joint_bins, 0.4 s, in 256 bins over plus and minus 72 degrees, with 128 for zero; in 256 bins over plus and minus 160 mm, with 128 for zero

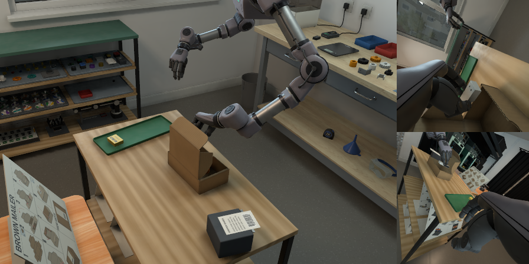R joints -24 25 96 -100 58 92, 292 -191 915, 10 23 -97, 41 88 25, 47, tips 15 16 125, 23 78 126, 5 78 126, -11 40 66, -27 38 59. L joints -41 38 91 -57 35 32, 261 334 898, 52 -2 -86, -29 94 -20, 19, tips 14 -28 124, 22 -62 126, 5 -62 124, -12 -42 57, -28 -39 51. Torso joints 624. Base. Camera 438 1592 1742, -12 -83 -54, -99 11 4

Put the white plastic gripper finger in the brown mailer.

128 128 128 128 128 128 125 128 128 128 128 128 128 128 128 128 128 128 128 128 128 128 134 135 124 106 117 166 12 128 128 128 128 129 128 128 128 128 128 127 127 128 127 127 128 128 128 128
